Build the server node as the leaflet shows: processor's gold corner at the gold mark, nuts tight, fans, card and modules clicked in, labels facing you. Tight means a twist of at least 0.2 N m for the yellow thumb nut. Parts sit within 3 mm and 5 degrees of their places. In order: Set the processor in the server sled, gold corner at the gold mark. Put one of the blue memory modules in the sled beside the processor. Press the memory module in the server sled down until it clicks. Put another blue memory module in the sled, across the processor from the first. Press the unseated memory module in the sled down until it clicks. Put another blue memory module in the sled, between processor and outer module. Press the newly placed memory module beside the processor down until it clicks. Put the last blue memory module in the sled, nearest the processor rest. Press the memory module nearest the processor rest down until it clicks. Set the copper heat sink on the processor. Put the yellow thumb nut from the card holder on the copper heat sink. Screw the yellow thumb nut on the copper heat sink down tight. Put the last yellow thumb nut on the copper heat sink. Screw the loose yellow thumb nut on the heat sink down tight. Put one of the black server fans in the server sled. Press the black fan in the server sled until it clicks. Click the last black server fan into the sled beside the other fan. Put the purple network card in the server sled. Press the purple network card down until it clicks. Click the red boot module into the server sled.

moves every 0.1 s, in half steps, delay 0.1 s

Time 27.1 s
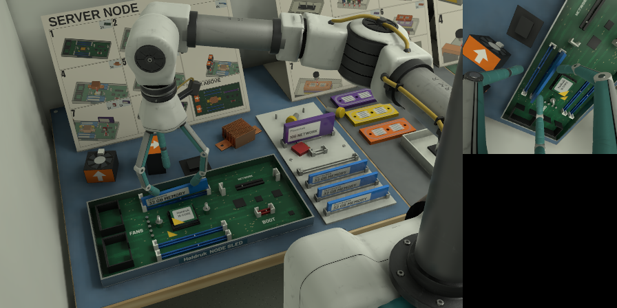C543 R468678423500600502533501406072t500458700i537521699m463521700e557614428

R496500506
R496500504
hold
hold
R500498498
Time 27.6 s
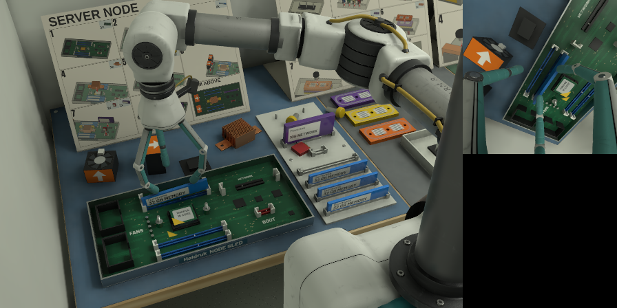C543 R468678425501600501533500406072t500458700i537522699m463521700e556614428

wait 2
R498502498
R498508500500500502500
R498514500
R498520500
R498526500
R498530498
R498532498i499499502
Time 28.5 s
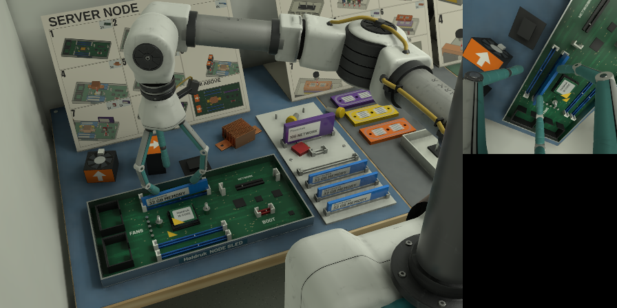C543 R468679425501600500533500406072t500458700i537521698m463521700e556615428

R498538498500500502500
R498538500i498500503
R498534500
Ri496500503m498502502
Rm497502502
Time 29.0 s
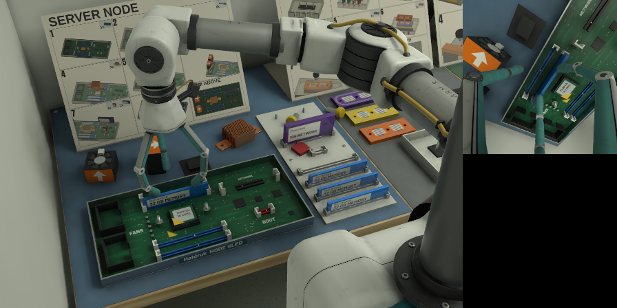C543 R468681424501600499534499406072t500458700i539521698m465520698e556616428

hold
Ri495501503
Rm496503503
R498534500
R498528500i494501503
R498520500
R500504498m495503503
R500482496i494500503
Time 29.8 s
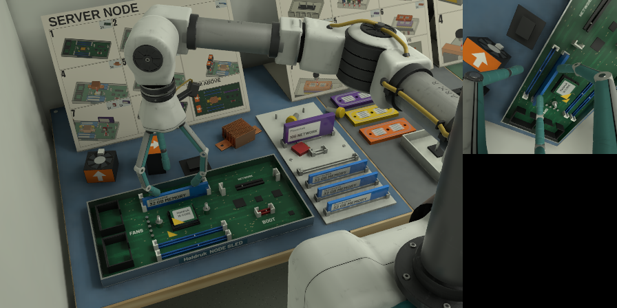C543 R468680425501600499534498406072t500458700i538521699m464521699e555616428

R512466495i494500502
R532454496
R564454501t500506500i495495498m507496499
R594464505t500512500i492493498m511494499
R619478512t500512500i489491498m511493498
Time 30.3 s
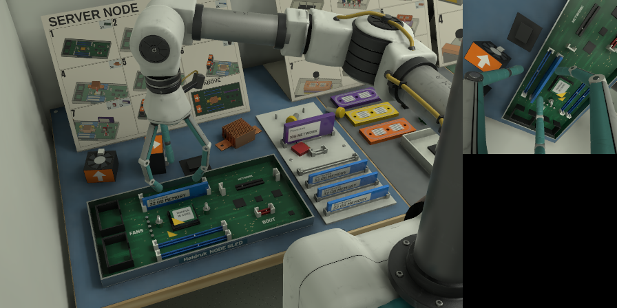C543 R472675425500600500533500406069t500459700i531521702m461523701e560613430

R633484513t500513500i494495499m511493499
R639490513t500506499i495496499m511493499
R639492513t500506500i497498500m505497500
R639492513m505498500
R639492513t500506499i494497498m506497498
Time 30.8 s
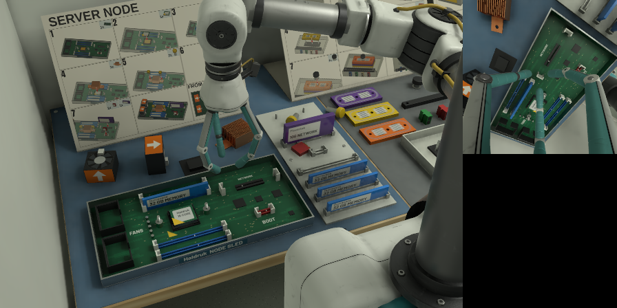C543 R498672428499600501533501406035t500476699i520512699m479512700e586613434

R639492513t500501500i499500500m502499500
R639494513500500498500
R639496515i503501501
R639496515
R635500513i501500500
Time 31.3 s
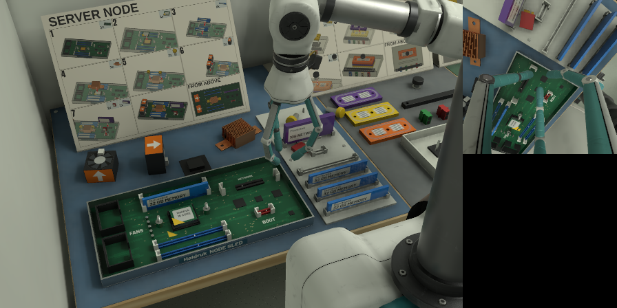C543 R526670431499600501533501406030t500479700i518511699m481511699e614614430

R629504511
R605512509
R568520506
R534522502
R512516499
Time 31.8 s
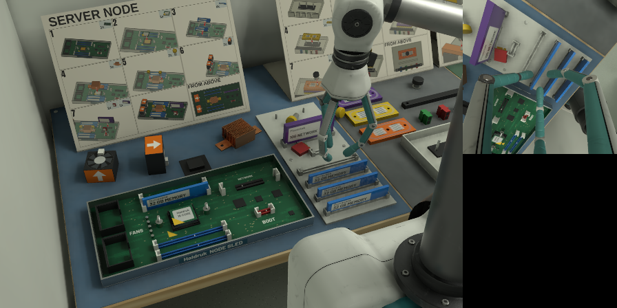C543 R550672434499600501533501406031t500479700i519511700m481511699e636615420

hold
hold
hold
R498508498
R500518496
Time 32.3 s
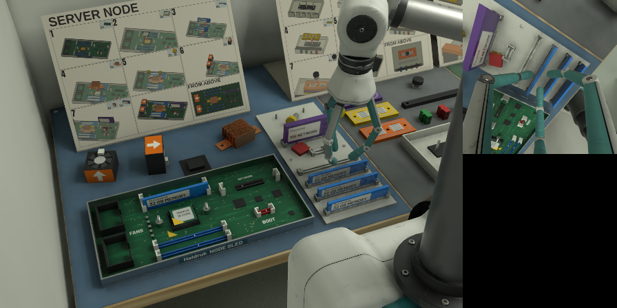C543 R552674434500600501533500406031t500479700i519511700m481511699e638616419

R500532496498500502500
R500540496
R500542496e514512491
R500538498
R498528496
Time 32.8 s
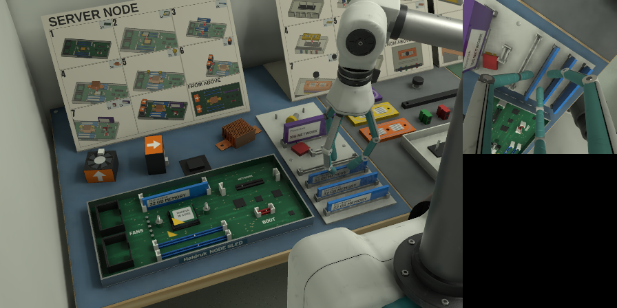C543 R552681434499600500533500406031t500479700i519511700m481511699e639619418

R498518498
hold
hold
hold
Rt500503500i497499500m502499500
Rt500509500i493496500m507496500
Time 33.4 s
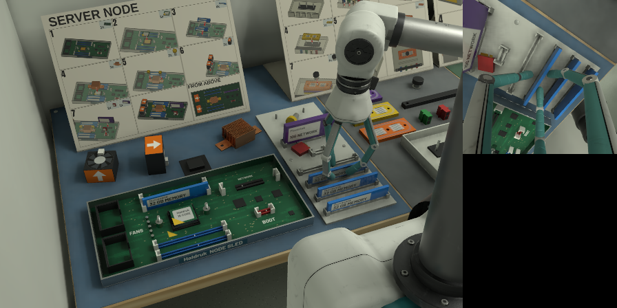C543 R552685434499600500533500406031t500479700i519511700m481511699e639619418

Rt500512500i489494500m510494500
Rt500502499i497498499m503498499
Rt500509497i488493496m512493496
Rt500501500i497498500m503498500
Rt500507499i492495498m508496498
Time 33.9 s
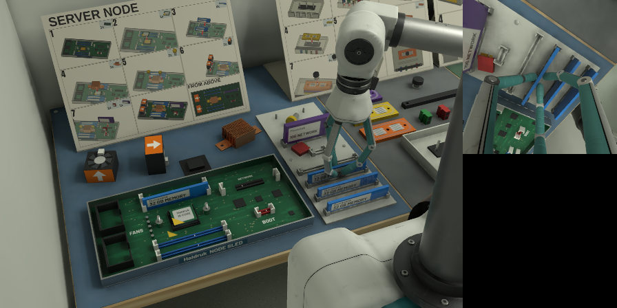C543 R552685434499600500533500406011t500488699i510506698m490506698e639619418

Rt500514495i485490493m514491493
Rt500521490i477485487m523486487
Rt500520491m521486489
Rt500520492i478485488m521485489
Ri478484488
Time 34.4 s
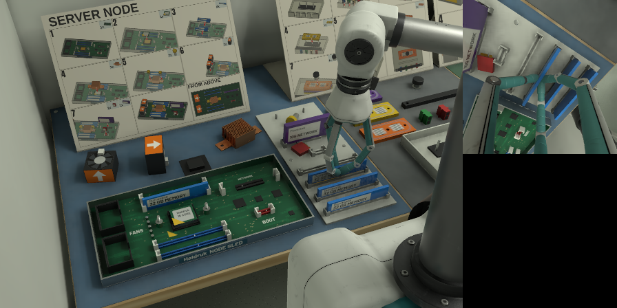C543 R552685434499600500533500406002t500492698i504505697m496505697e639619418

Ri478485488
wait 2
R498490498
R496480496
R487468491
R473460481
R446458465502500500500
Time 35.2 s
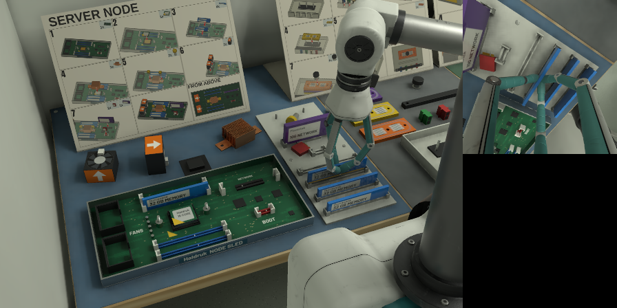C543 R552683434499600500533500406001t500492698i504505697m496505697e639619419

R421460448
R398466435504500498500
R386472426
R380476422
R378480420502500500500e372486541
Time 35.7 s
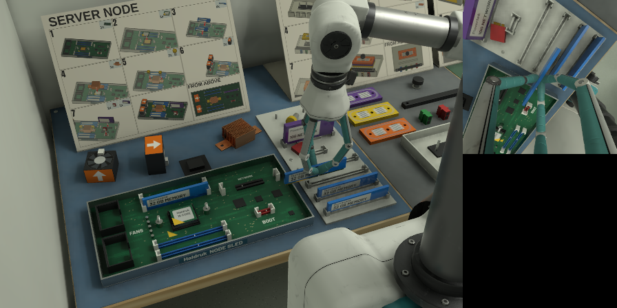C543 R537676425500600501533501406001t500492698i504505697m496505697e624617426

R378484420502498500500
R378488420504498500500
R378492420
R378496420504500500500
R378500420
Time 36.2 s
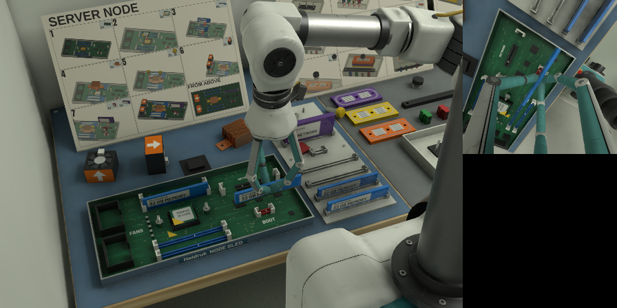C543 R512673409501600503534503406001t500492698i504505697m496505697e595614433

R378504422504500500500
R380510422
R386516426
R409524441502500500500
R438528459
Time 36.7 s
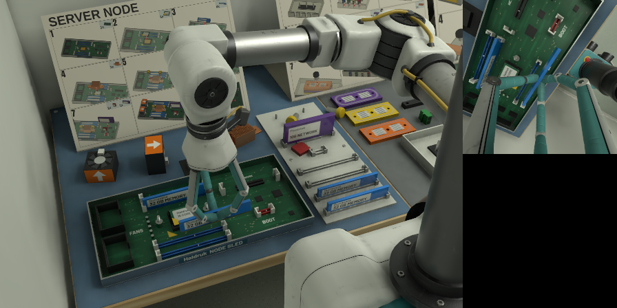C543 R488674394502600505534504406001t500492698i504505697m496505697e565613431

R469522478
R487512489
hold
hold
hold
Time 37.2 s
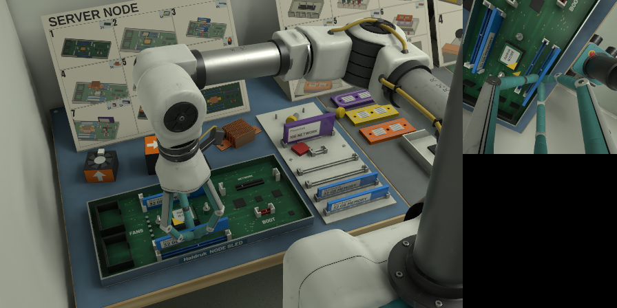C543 R480678389501600506534505406001t500492698i504505697m496505697e556615428

R500500498500500502500
R500500500498500504500
R500504500
R500508500498500504500
R498514498
R498516498
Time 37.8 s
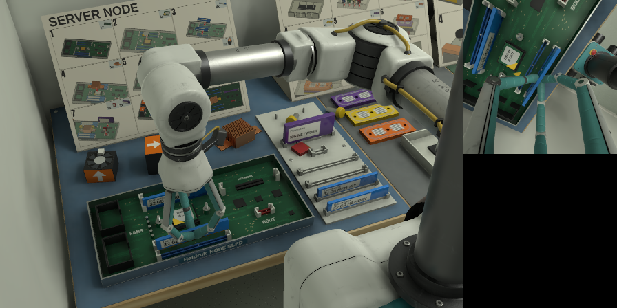C543 R480679390499600505534505406001t500492698i504505697m496505697e558616429

R500518498
R500518498
R500516498
R498516498
R498514498
